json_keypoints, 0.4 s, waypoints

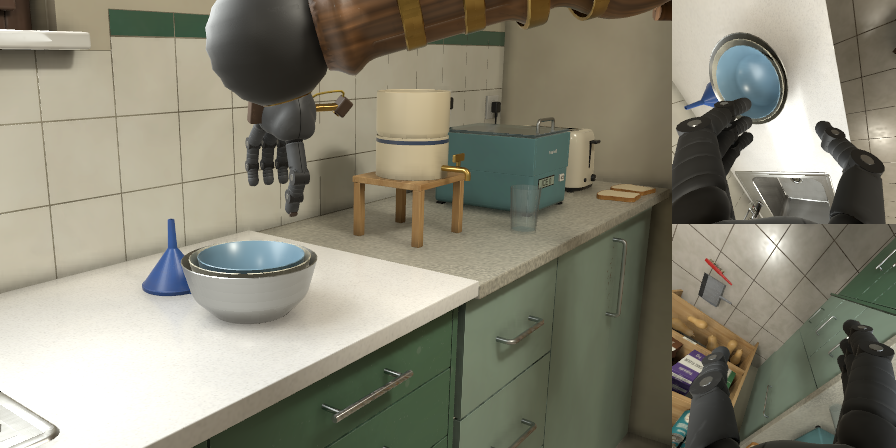R 700 -237 204, 0 0 -100, 0 100 0, 126, tips 0 -75 145, 23 74 147, 0 74 147, -23 74 147. L 513 568 229, 27 10 -96, -90 -33 -29, 74, tips 0 47 145, 23 -45 147, 0 -45 147, -23 -45 147. Camera -454 584 408, 97 -9 -23, -10 -100 0
{"right": {"points": [700.3, -237.0, 323.8, 700.0, -310.0, 203.8, 700.1, -163.9, 203.8], "thumb": [0.0, -75.3, 145.1], "index": [23.0, 73.6, 146.7], "middle": [0.0, 73.6, 146.7], "ring": [-23.0, 73.6, 146.7]}, "left": {"points": [479.8, 556.4, 343.9, 470.3, 552.8, 215.4, 554.8, 584.0, 242.8], "thumb": [0.0, 46.7, 145.1], "index": [23.0, -45.2, 146.9], "middle": [0.0, -45.2, 146.7], "ring": [-23.0, -45.0, 146.7]}}

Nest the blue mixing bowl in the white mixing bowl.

{"right": {"points": [696.2, -239.2, 323.8, 696.1, -312.3, 203.8, 696.2, -166.2, 203.7]}, "left": {"points": [480.2, 555.6, 344.0, 468.5, 551.5, 215.5, 554.2, 583.0, 241.9], "thumb": [0.0, 45.9, 144.5], "index": [23.0, -45.6, 146.9], "middle": [0.0, -45.8, 146.3], "ring": [-23.0, -45.4, 146.7]}}
